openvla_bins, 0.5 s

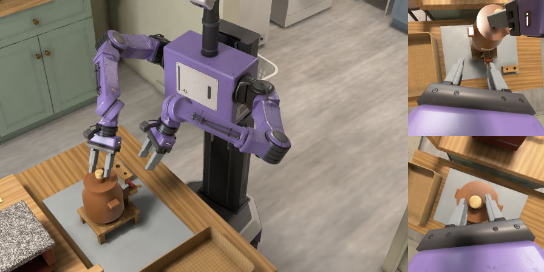R -334 112 1714, -20 96 21, -94 -25 24, 42. L -182 77 1710, -49 77 40, -42 -61 67, 53. Base. Camera 1498, 2 -75 -66

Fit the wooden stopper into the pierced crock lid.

130 117 126 128 128 128 115 128 128 128 128 128 128 145 128 128 128
